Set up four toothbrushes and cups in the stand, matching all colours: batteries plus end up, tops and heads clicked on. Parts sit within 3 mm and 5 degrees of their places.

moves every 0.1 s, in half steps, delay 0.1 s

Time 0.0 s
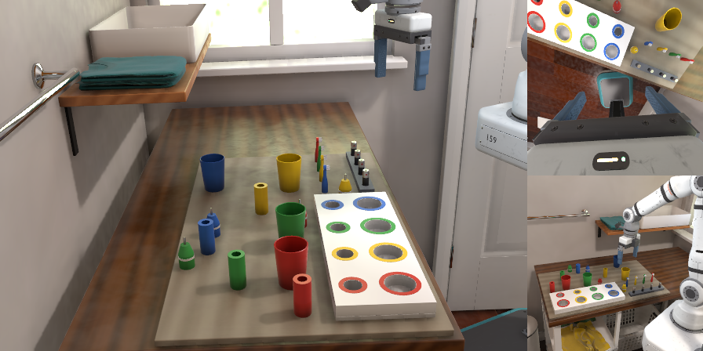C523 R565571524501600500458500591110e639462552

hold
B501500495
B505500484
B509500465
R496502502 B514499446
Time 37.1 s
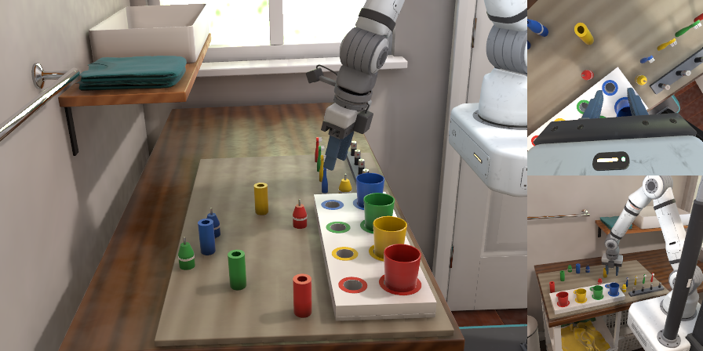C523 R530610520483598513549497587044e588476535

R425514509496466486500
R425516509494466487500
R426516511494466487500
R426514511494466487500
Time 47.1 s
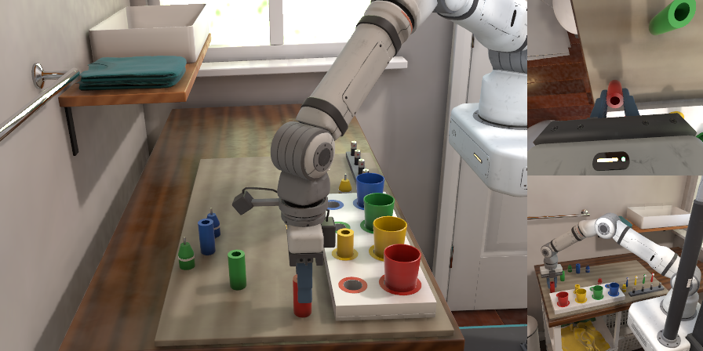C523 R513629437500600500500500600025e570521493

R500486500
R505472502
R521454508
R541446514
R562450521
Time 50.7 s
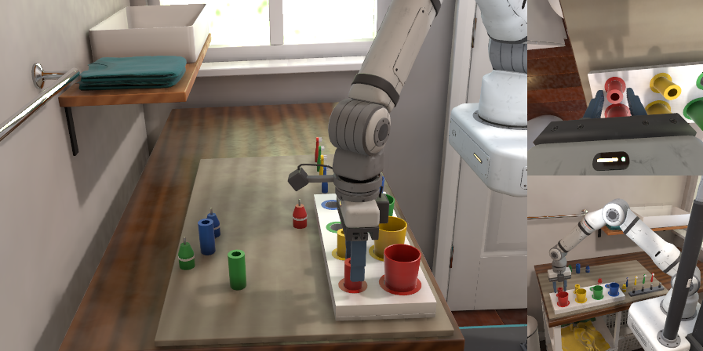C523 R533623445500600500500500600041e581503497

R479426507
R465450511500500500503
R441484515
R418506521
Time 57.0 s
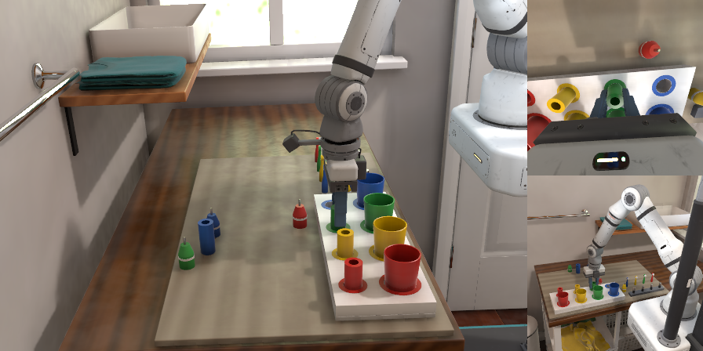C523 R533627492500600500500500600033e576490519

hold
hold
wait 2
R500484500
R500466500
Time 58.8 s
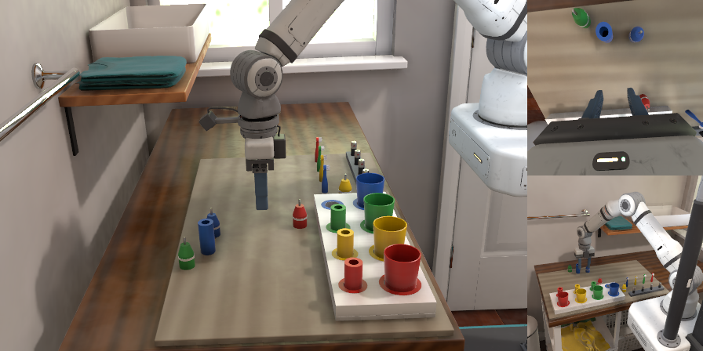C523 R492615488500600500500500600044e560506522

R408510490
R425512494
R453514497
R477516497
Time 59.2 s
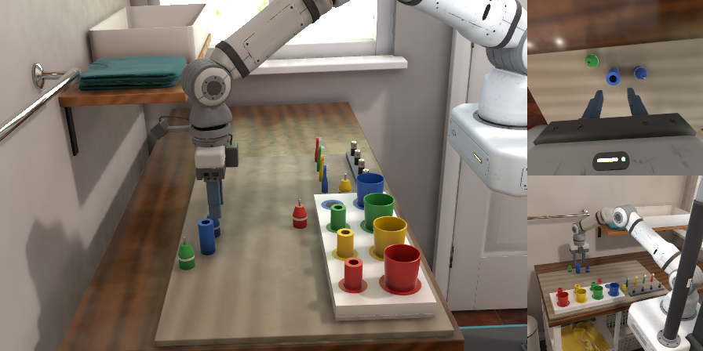C523 R476617486501600500500500600044e553519521

hold
R499502498
R500500500
R500500500
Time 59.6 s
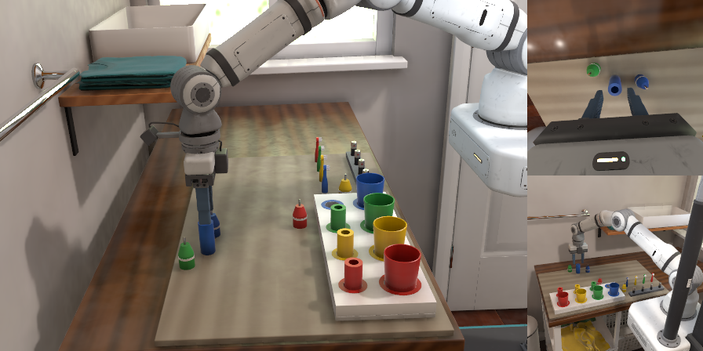C523 R473619486500600500500500600044e551523520

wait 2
R500510500
R500522500
R500536500
R500542500
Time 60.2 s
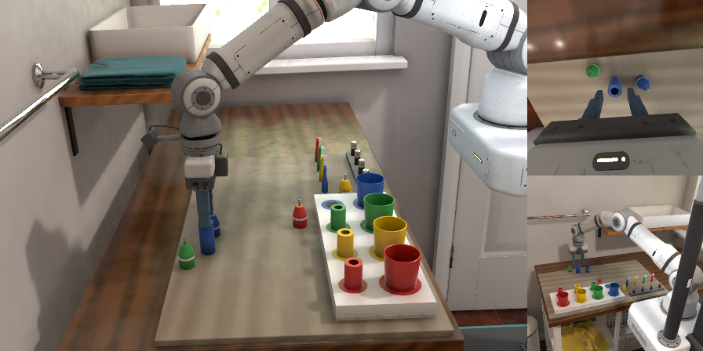C523 R473623486500600500500500600044e550525520

R500534500
R500522500500500500460
R500510500500500500460
R502506499500500500460
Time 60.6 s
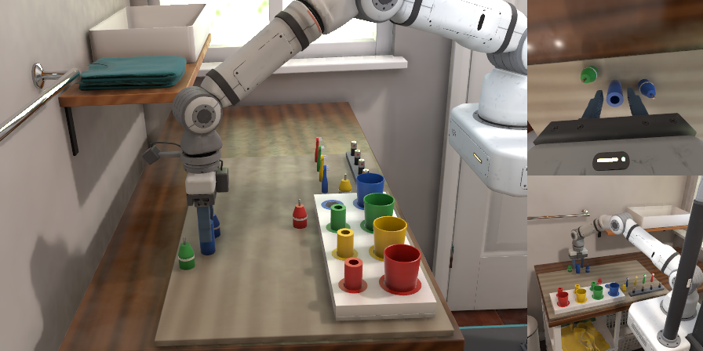C523 R473629486500600500500500600044e549528520

hold
hold
hold
R500498500500500500460
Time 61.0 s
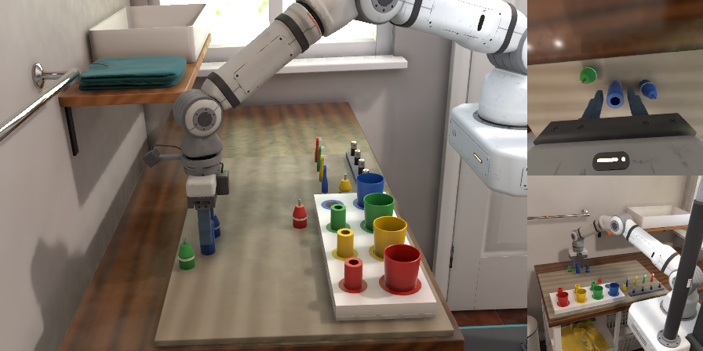C523 R473629486500600500500500600036e549528520

hold
hold
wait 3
R503486501
R509470505
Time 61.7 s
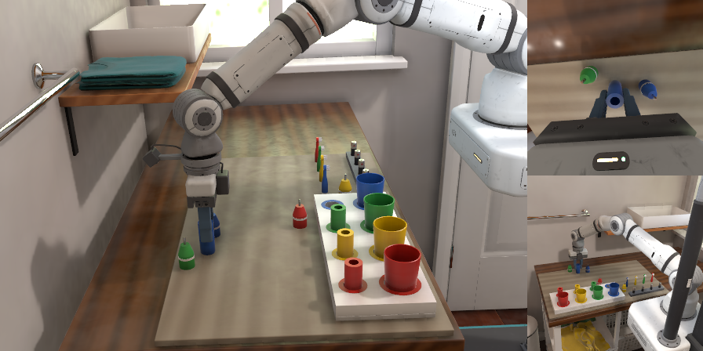C523 R473629486500600500500500600027e549528520

R528452514
R551444526
R573448536
R587458543
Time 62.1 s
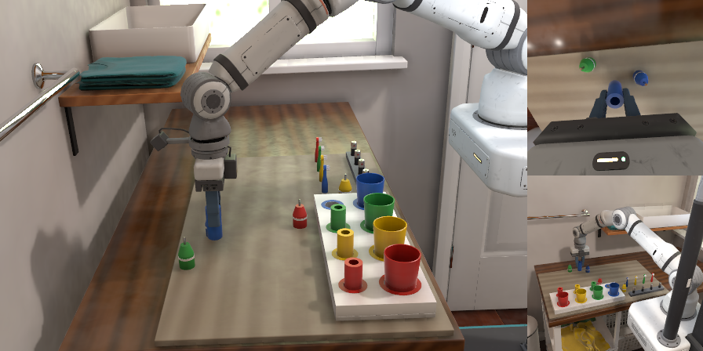C523 R480620489500600500500500600027e556512523

R592470545
R595478546
R597482547
R597484547
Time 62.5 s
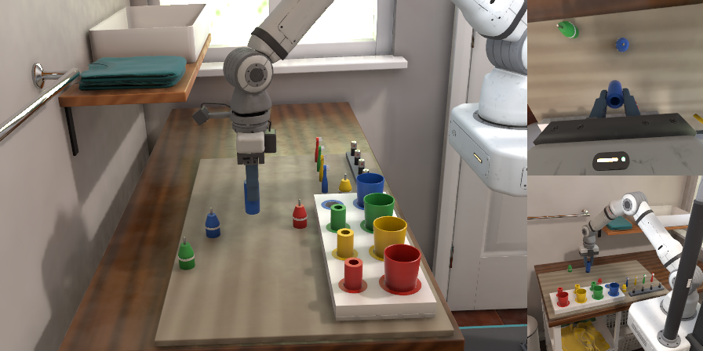C523 R496614498500600500500500600027e564498527

R595486546
R595490546
R595496546
R592506545
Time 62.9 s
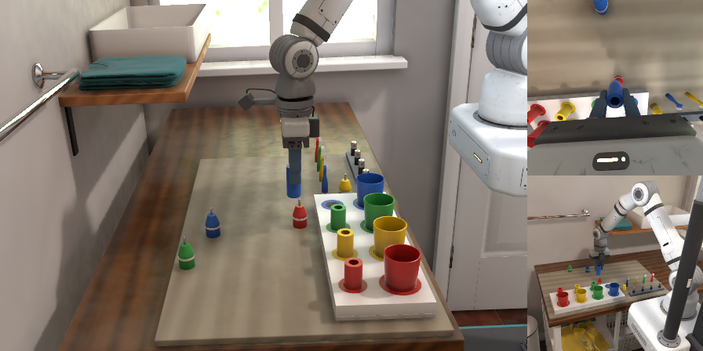C523 R519611508500600500500500600027e578482534

R575522537
R553536527
R528536514
R511526504
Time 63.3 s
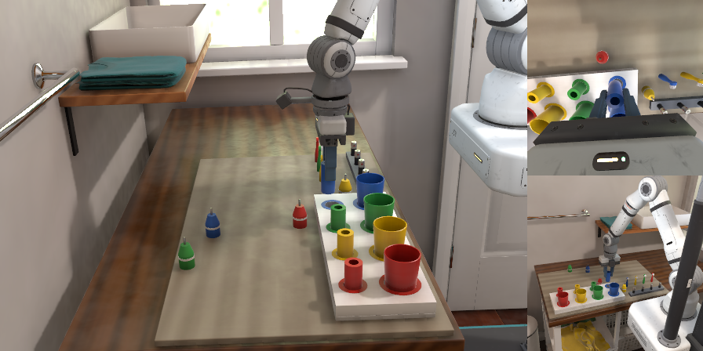C523 R532615515500600500500500600027e581480535

R502512499
R500504500
hold
R500500500
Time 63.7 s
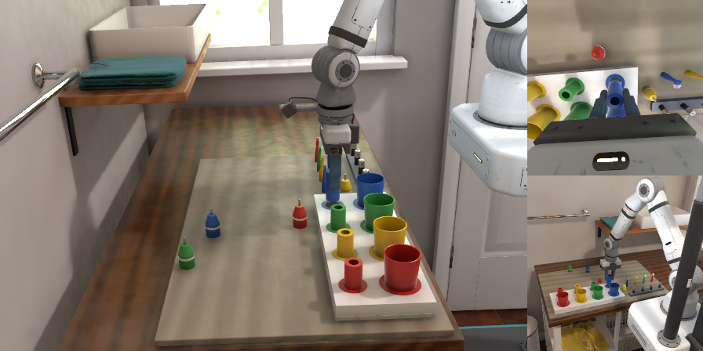C523 R534619516500600500500500600027e580481535

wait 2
R500510500
R500520500
R500528500
R500528500
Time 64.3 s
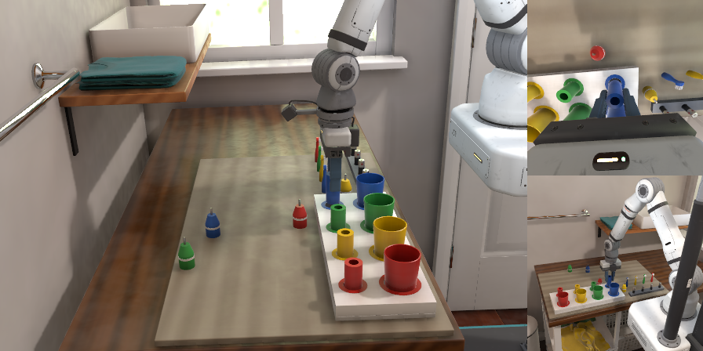C523 R534622516500600500500500600027e577483534

R501526502
R500522500
hold
R500504500
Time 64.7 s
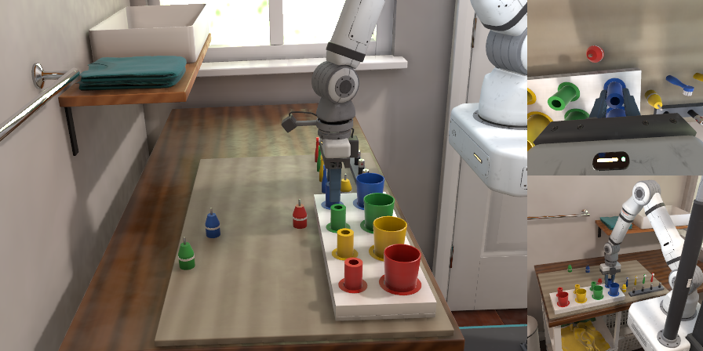C523 R534627516500600500500500600027e574486532

hold
hold
R500500500500500500514
hold
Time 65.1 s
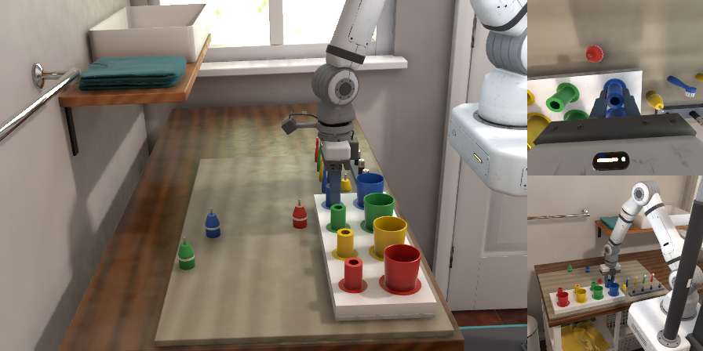C523 R534627516500600500500500600027e574486533

hold
hold
hold
hold
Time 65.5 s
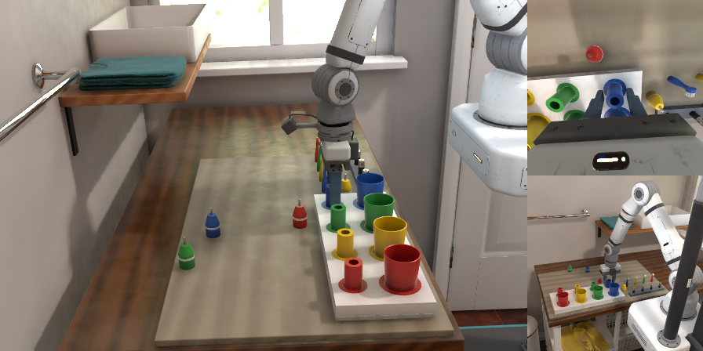C523 R534627516500600500500500600041e574486533

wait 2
R500486500
R501468502
R503440503
R505422507
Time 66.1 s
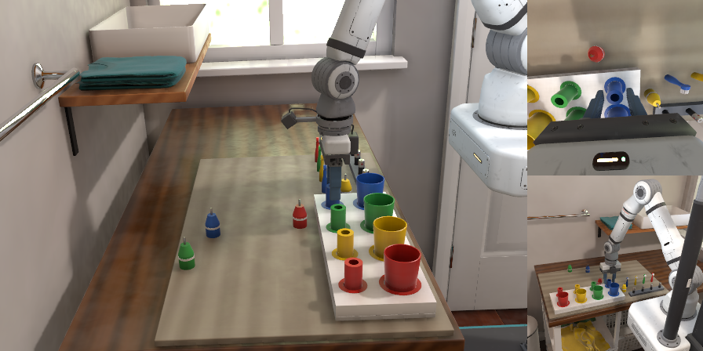C523 R534621516500600500500500600041e579482534

R509422511
R515440520500500500489
R523472532
R532502547
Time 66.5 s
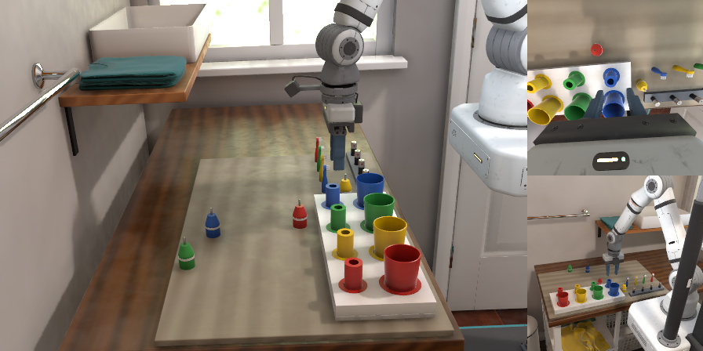C523 R537609520500600500500500600036e589475540

R544522564
R553530575
R557534580
R555534579
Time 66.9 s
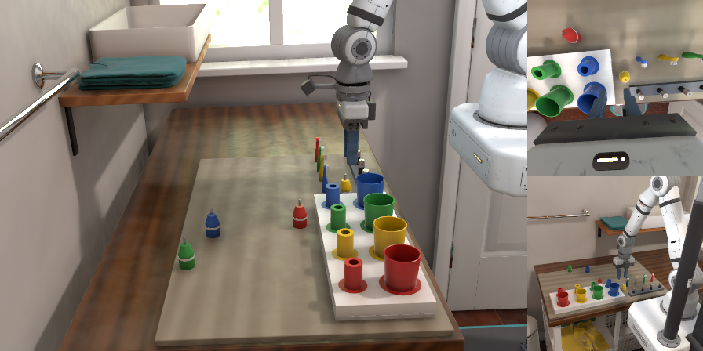C523 R547614535500600499500501600030e590473546

R548532568
R540528555
R525524533
R511520515
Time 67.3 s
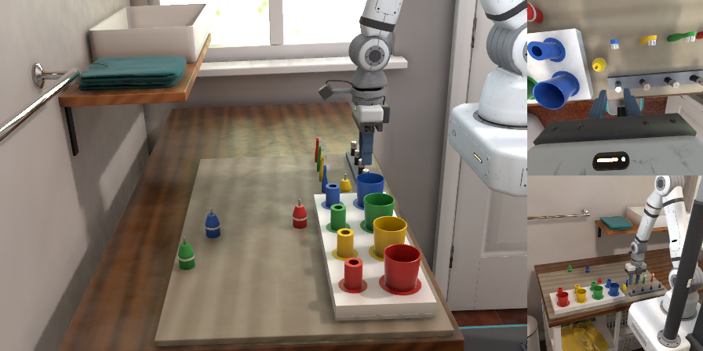C523 R555620546500600499500501600030e588473550

R502512505
hold
hold
hold
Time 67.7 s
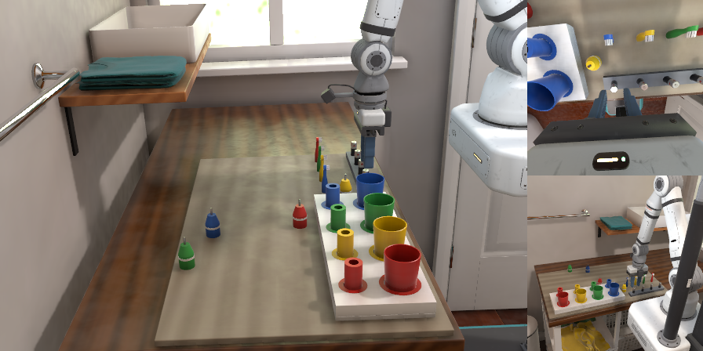C523 R555622547500600500500500600030e585475551

hold
R500512500
R500524500
R499526498
R499522498500500500470
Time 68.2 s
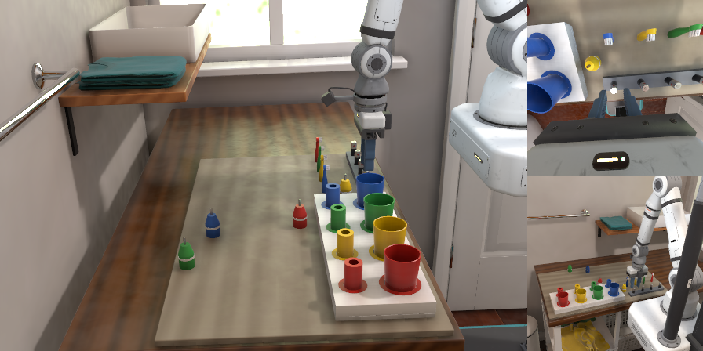C523 R555625547500600500500500600030e582477550

R502514499
hold
hold
hold
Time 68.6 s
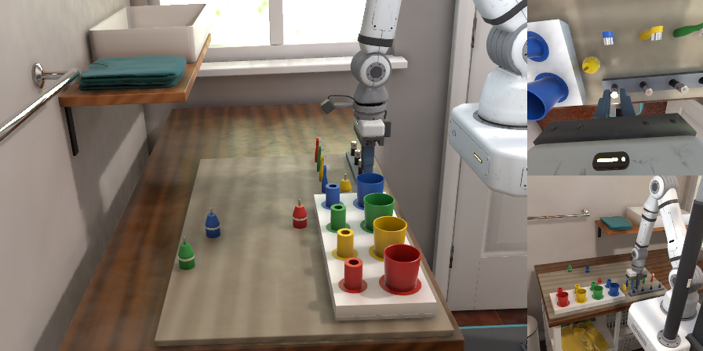C523 R555627547500600500500500600013e580479550

R500500500
hold
hold
R500482500
R499462498
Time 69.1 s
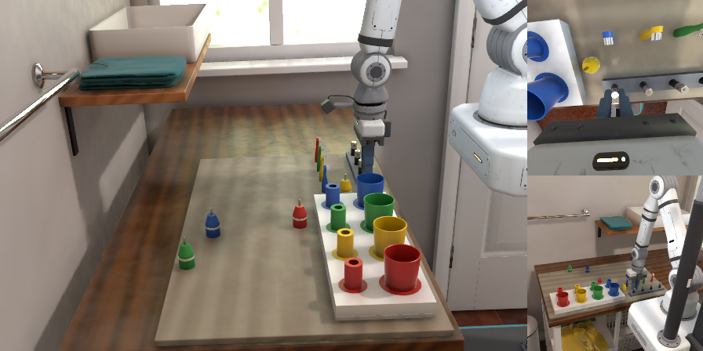C523 R555627547500600500500500600013e580479550

R499432492
R496414480
R489414457
R484428435
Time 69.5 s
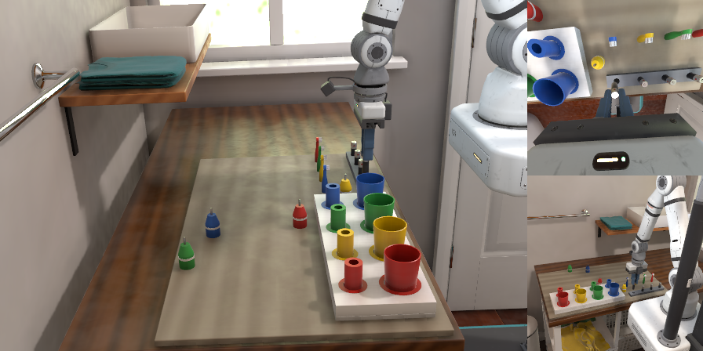C523 R555613544500600500500500600013e597469550

R477450414
R473468398
R471484390
R471494386
